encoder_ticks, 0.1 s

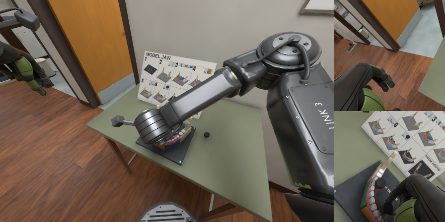R joints 113 8 -106 122 -108 89 -52, 373 13 954, 0 0 -100, 97 -23 0, 8, tips 11 31 123, 16 64 125, 7 44 65, -10 41 58, -21 40 52. L joints 131 70 -96 112 79 -102 65, 433 371 1156, 1 1 -100, -86 -50 -2, 40, tips 15 -19 125, 24 -74 126, 6 -74 125, -10 -40 66, -22 -39 59. Torso joints 381. Base. Head -3 44. Camera 103 -2 1354, 72 -3 -70, -5 -100 0
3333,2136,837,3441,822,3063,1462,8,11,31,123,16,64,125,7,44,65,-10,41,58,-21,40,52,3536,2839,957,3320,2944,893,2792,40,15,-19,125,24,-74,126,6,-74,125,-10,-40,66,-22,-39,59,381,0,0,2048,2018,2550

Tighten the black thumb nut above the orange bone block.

3328,2075,842,3361,930,3151,1625,0,21,71,102,24,24,101,7,44,64,-11,42,57,-21,40,52,3536,2838,958,3321,2944,892,2794,40,15,-19,125,24,-75,126,6,-75,126,-10,-41,66,-22,-40,59,382,0,0,2048,2019,2550
